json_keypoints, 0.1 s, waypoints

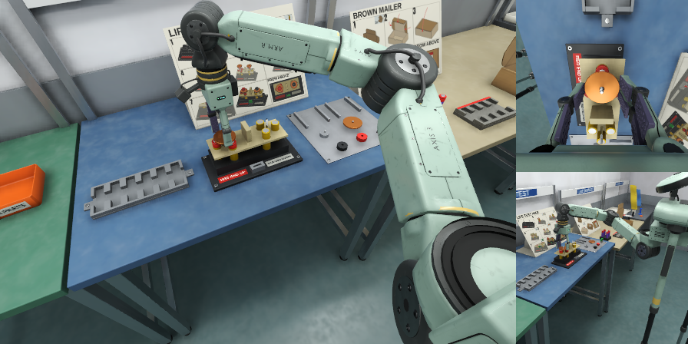R 748 134 108, -1 1 -100, 100 0 -1, 56. Base. Camera 236 232 517, 63 -22 -74, -39 -92 -5
{"arm": {"points": [749.5, 132.5, 228.0, 710.7, 133.9, 108.3, 786.2, 133.9, 107.6]}, "base": [0.0, 0.0, 0.000]}

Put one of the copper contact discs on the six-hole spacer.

{"arm": {"points": [749.4, 132.6, 226.5, 713.8, 134.0, 106.8, 782.7, 133.9, 106.2]}, "base": [0.0, -0.1, -0.001]}
